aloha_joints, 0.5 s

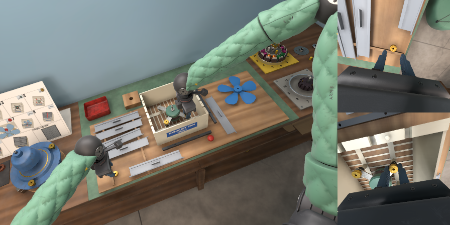R joints -28 146 10 119 -51 47 151, 658 -354 78, 0 0 -100, -89 46 0, 23. L joints 108 34 -105 106 -77 81 -50, 739 60 82, 0 -1 -100, -87 49 -1, 37. Torso joints 459. Base. Camera 289 65 879, 45 -38 -81, -75 -65 -11
[1.888, 0.586, -1.841, 1.850, -1.349, 1.405, -0.868, 0.34, -0.481, 2.553, 0.182, 2.077, -0.891, 0.823, 2.627, 0.21, 0.459, 0.000, 0.000, 0.000]

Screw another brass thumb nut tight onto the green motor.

[1.888, 0.586, -1.840, 1.850, -1.349, 1.405, -0.867, 0.34, -0.496, 2.483, 0.239, 2.081, -0.979, 0.879, 2.530, 0.34, 0.459, 0.000, 0.000, 0.000]
